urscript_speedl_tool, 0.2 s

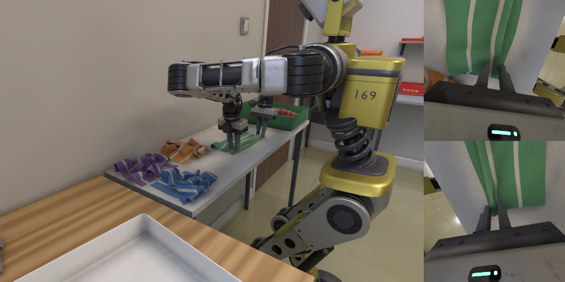R 228 388 1133, -10 99 -13, -77 0 63, 16. L 93 389 971, 11 99 13, 77 0 -64, 21. Base. Camera 413, 0 35 94, 100 -1 0

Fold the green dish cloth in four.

speedl(in_tool([-0.003, -0.016, -0.001, 0.00, 0.00, 0.00]), a=5) # right
rq_move(193) # right
speedl(in_tool([-0.002, 0.018, 0.000, -0.01, 0.00, -0.01]), a=5) # left
rq_move(191) # left
set_base([0.000, 0.000, 0.00])
